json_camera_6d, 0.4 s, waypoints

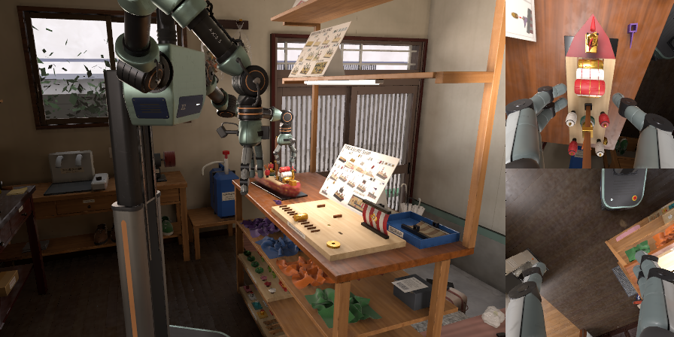R -4 27 863, 1 97 24, 20 -23 95, 126, tips 0 -75 146, 12 74 147, -12 74 147. L 173 -43 1891, 1 97 24, -90 11 -42, 66, tips 0 42 145, 12 -41 146, -12 -41 146. Base. Camera 593, -1 -97 -24
{"right": {"position": [-0.004, 0.027, 0.863], "rotation": [-0.981, -0.037, 0.192, 0.196, -0.233, 0.952], "gripper": 0.126, "thumb": [0.000, -0.075, 0.146], "index": [0.012, 0.074, 0.147], "middle": [-0.012, 0.074, 0.147]}, "left": {"position": [0.173, -0.043, 1.891], "rotation": [0.433, 0.208, -0.877, -0.901, 0.113, -0.418], "gripper": 0.066, "thumb": [0.000, 0.042, 0.145], "index": [0.012, -0.041, 0.146], "middle": [-0.012, -0.041, 0.146]}, "base": [0.000, 0.000, 0.000]}

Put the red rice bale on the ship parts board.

{"right": {"position": [-0.004, 0.028, 0.862], "rotation": [-0.981, -0.039, 0.192, 0.196, -0.234, 0.952], "gripper": 0.126, "thumb": [0.000, -0.075, 0.146], "index": [0.012, 0.074, 0.147], "middle": [-0.012, 0.074, 0.147]}, "left": {"position": [0.173, -0.002, 1.902], "rotation": [0.433, 0.208, -0.877, -0.901, 0.113, -0.418], "gripper": 0.066, "thumb": [0.000, 0.042, 0.145], "index": [0.012, -0.041, 0.146], "middle": [-0.012, -0.041, 0.146]}, "base": [0.000, 0.000, 0.000]}
